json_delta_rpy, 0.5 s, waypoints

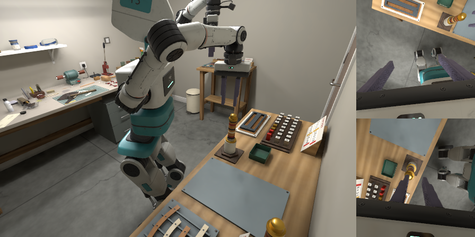R 431 -104 278, 0 0 -100, -98 22 0, 37. L 337 160 439, 0 0 -100, 0 -100 0, 128. Base. Camera 389 -832 604, -22 85 -49, 97 22 -5

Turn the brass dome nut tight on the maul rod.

{"right": {"position": {"x": -66.0, "y": -24.0, "z": 32.9}, "rotation": {"roll": -0.1, "pitch": 0.2, "yaw": 0.0}}, "left": {"position": {"x": -0.2, "y": -0.2, "z": 0.2}}, "base": {"forward": -0.1, "left": 0.0, "turn_left": 0.0}}
